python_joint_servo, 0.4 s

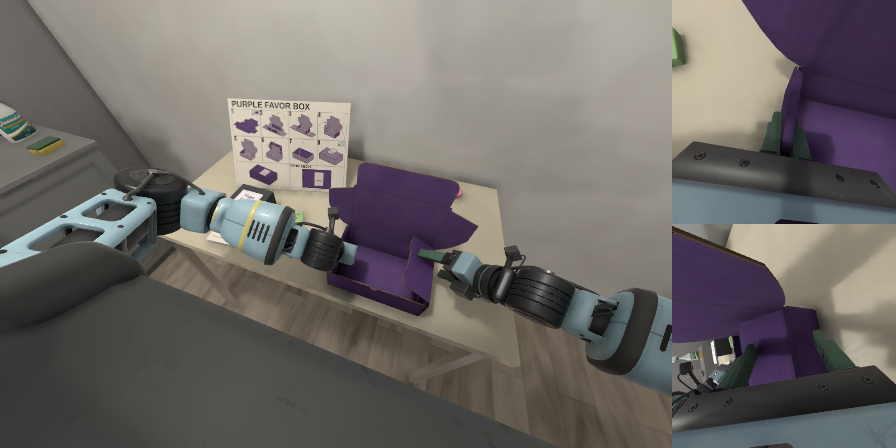R joints 93 50 -98 115 40 -29 98, 505 -103 92, 48 59 -65, 1 -74 -68, 79. L joints 93 36 -104 112 27 -71 93, 511 135 32, 60 -1 -80, -2 -100 0, 9. Torso joints 444. Base. Head 20 50. Camera 163 26 573, 61 22 -76, 34 -94 0
right.servo_j([1.622, 0.878, -1.718, 2.006, 0.706, -0.508, 1.717])
right.gripper.move(0.079)
left.servo_j([1.626, 0.623, -1.820, 1.957, 0.468, -1.242, 1.627])
left.gripper.move(0.009)
torso.move(0.444)
base.move(0.000, 0.000, 0.000)
head.move(0.351, 0.872)

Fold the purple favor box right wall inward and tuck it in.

right.servo_j([1.709, 0.667, -1.805, 1.964, 0.680, -0.888, 1.728])
right.gripper.move(0.071)
left.servo_j([1.614, 0.621, -1.826, 1.946, 0.437, -1.230, 1.640])
left.gripper.move(0.007)
torso.move(0.443)
